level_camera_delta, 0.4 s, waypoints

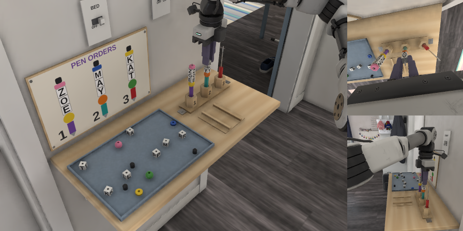R 105 523 888, 0 100 0, 65 0 76, 15. Camera 670, 0 65 76, 100 1 0

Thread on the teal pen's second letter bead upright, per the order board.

R500510500500500500514
